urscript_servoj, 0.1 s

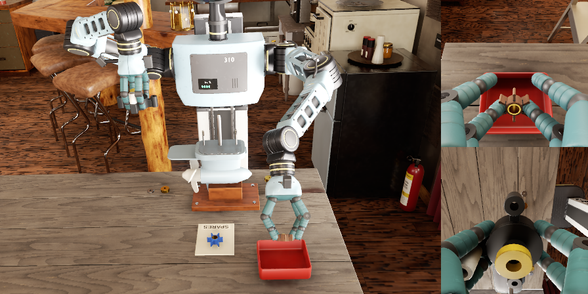R joints 131 47 -103 94 -61 105 49, 446 -218 326, 0 0 -100, -100 1 0, 41, tips 19 -29 131, 19 29 131, -19 28 130, -19 -28 130. L joints 98 20 -117 60 -103 44 -37, 734 152 97, 64 -1 -77, -1 -100 0, 37, tips 19 27 131, 19 -27 131, -19 -17 133, -19 17 133. Torso joints 653. Base. Camera 1439 32 714, -88 -3 -48, -1 100 -4
servoj([2.2945, 0.8135, -1.8028, 1.6415, -1.0583, 1.8377, 0.8487]) # right
rq_move(161) # right
set_thumb([0.019, -0.029, 0.131]) # right
set_index([0.019, 0.029, 0.131]) # right
set_middle([-0.019, 0.028, 0.130]) # right
set_ring([-0.019, -0.028, 0.130]) # right
servoj([1.7110, 0.3450, -2.0392, 1.0533, -1.8035, 0.7609, -0.6439]) # left
rq_move(169) # left
set_thumb([0.019, 0.027, 0.131]) # left
set_index([0.019, -0.027, 0.131]) # left
set_middle([-0.019, -0.017, 0.133]) # left
set_ring([-0.019, 0.017, 0.133]) # left
set_torso([0.653])
set_base([0.000, 0.000, 0.0000])

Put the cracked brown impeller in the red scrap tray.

rq_move(195) # right
set_thumb([0.019, -0.015, 0.128]) # right
set_index([0.022, 0.006, 0.124]) # right
set_middle([-0.016, 0.005, 0.122]) # right
set_ring([-0.016, -0.005, 0.122]) # right
servoj([1.6386, 0.3023, -2.0516, 0.9802, -1.8317, 0.7088, -0.6299]) # left
set_thumb([0.019, 0.027, 0.132]) # left
set_index([0.019, -0.027, 0.132]) # left
set_middle([-0.019, -0.012, 0.131]) # left
set_ring([-0.019, 0.011, 0.131]) # left
set_base([0.000, 0.000, 0.0001])
